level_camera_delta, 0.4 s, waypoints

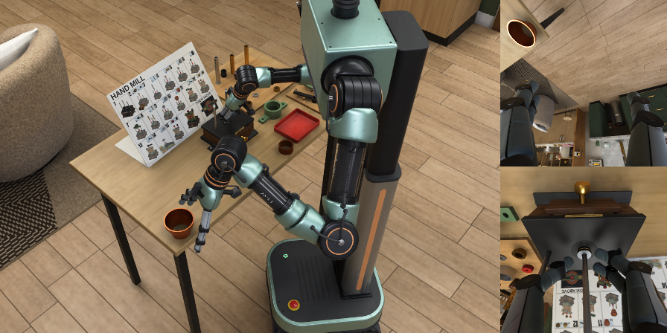R -103 1275 1462, -30 92 26, -65 0 -76, 30, tips 0 -24 146, 12 24 147, -12 22 146. L -164 1031 782, -43 89 -12, 27 0 -96, 126, tips 0 75 145, 12 -74 147, -12 -74 147. Base. Camera 1382, -2 73 69, 100 2 0

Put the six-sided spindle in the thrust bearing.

R501431497497509497501t500500500i500499500m500501500 L501500499 B500500500
